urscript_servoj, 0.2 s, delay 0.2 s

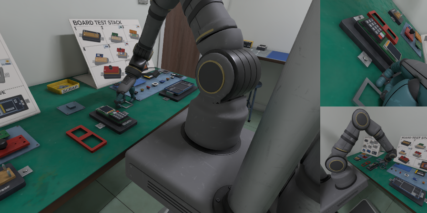R joints 18 36 -5 109 43 60 -143, 405 -38 -1, 0 0 -100, -2 100 0, 27, tips 13 12 91, 13 67 92, 5 37 62. Torso joints 508. Base. Camera -38 381 341, 49 -72 -49, -80 -60 9
servoj([0.3102, 0.6297, -0.0803, 1.8987, 0.7525, 1.0491, -2.4999])
rq_move(170)
set_thumb([0.013, 0.012, 0.091])
set_index([0.013, 0.067, 0.092])
set_middle([0.005, 0.037, 0.062])
set_torso([0.508])
set_base([0.000, 0.000, 0.0000])

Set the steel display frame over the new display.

rq_move(233)
set_thumb([0.014, 0.023, 0.091])
set_index([0.014, 0.054, 0.092])
